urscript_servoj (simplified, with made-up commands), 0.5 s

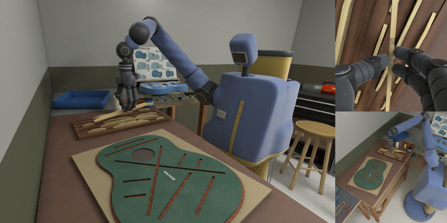R joints 152 36 -132 114 -74 41 50, 647 -264 91, 0 -3 -100, -25 97 -3, 4, tips 0 -14 177, 15 12 178, -15 12 178. Torso joints 345. Base. Camera 1038 541 377, -60 -73 -33, -78 62 3
servoj([2.6458, 0.6349, -2.3116, 1.9900, -1.2913, 0.7174, 0.8777])
rq_move(249)
set_thumb([0.000, -0.014, 0.177])
set_index([0.015, 0.012, 0.178])
set_middle([-0.015, 0.012, 0.178])
set_torso([0.345])
set_base([0.000, 0.000, 0.0000])

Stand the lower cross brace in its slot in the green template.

servoj([2.6078, 0.5233, -2.2606, 1.9603, -1.2101, 0.7472, 0.6221])
rq_move(255)
set_thumb([0.000, -0.008, 0.174])
set_index([0.015, 0.009, 0.177])
set_middle([-0.015, 0.008, 0.177])
set_torso([0.346])
set_base([0.000, 0.000, 0.0001])
